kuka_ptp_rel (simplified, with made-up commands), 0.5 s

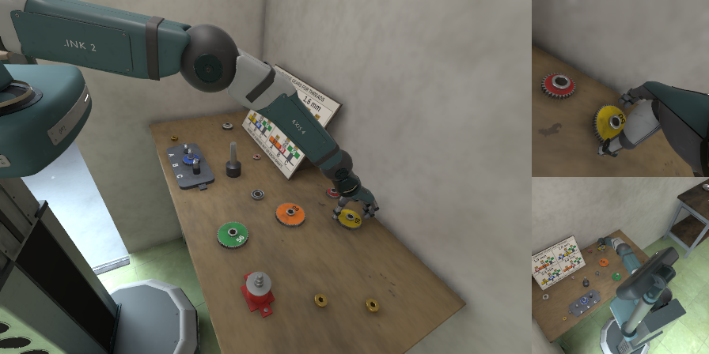R joints 5 89 45 9 0, 792 -48 26, 0 0 -100, 100 -9 0, 86, tips 15 -3 124, 24 98 126, 6 98 126. Torso joints 865. Base. Camera 373 -461 571, 24 73 -64, 97 -25 8

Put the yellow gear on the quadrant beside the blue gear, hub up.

PTP_REL {A1 -0.03, A2 2.28, A3 -2.98, A4 0.73, A5 0.02}
GRIP(66.1)
SET_thumb({thumb_x 0.5, thumb_y 8.1, thumb_z 0.9})
SET_index({index_x -0.1, index_y -3.3, index_z 0.5})
SET_middle({middle_x -0.1, middle_y -5.1, middle_z 0.0})
